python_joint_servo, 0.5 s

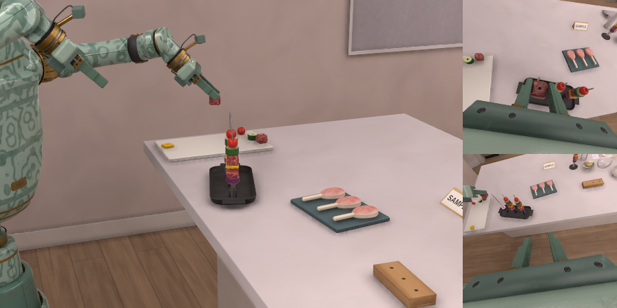R joints 113 46 -72 103 -107 86 -11, 524 -125 391, 48 52 -70, 74 -68 1, 34. L joints 98 61 -78 113 87 -110 -71, 564 362 253, 64 32 -70, 44 -90 0, 31. Torso joints 347. Base. Camera 1447 -1416 734, -40 86 -32, 91 42 -1
right.servo_j([1.970, 0.806, -1.249, 1.794, -1.871, 1.502, -0.184])
right.gripper.move(0.034)
left.servo_j([1.709, 1.066, -1.361, 1.965, 1.522, -1.923, -1.239])
left.gripper.move(0.031)
torso.move(0.347)
base.move(0.000, 0.000, 0.000)

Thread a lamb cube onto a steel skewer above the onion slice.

left.servo_j([1.665, 1.023, -1.342, 1.803, 1.431, -1.802, -1.387])
left.gripper.move(0.030)
